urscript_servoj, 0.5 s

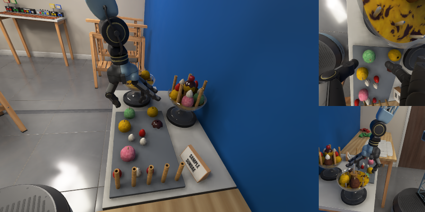R joints -19 41 -12 117 14 14 11, 670 82 95, 17 -4 -98, 96 -24 17, 75, tips 0 -50 175, 30 122 159, 0 48 178, -30 122 160. Torso joints 562. Camera 508 -415 462, 44 68 -59, 88 -46 12
servoj([-0.3331, 0.7095, -0.2035, 2.0492, 0.2491, 0.2404, 0.1926])
rq_move(130)
set_thumb([0.000, -0.050, 0.175])
set_index([0.030, 0.122, 0.159])
set_middle([0.000, 0.048, 0.178])
set_ring([-0.030, 0.122, 0.160])
set_torso([0.562])

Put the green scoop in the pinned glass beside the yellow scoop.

servoj([-0.3127, 0.7659, -0.1770, 2.0397, 0.2571, 0.1911, 0.1861])
rq_move(171)
set_thumb([0.000, -0.036, 0.175])
set_index([0.030, 0.125, 0.157])
set_middle([0.000, 0.034, 0.178])
set_ring([-0.030, 0.125, 0.156])
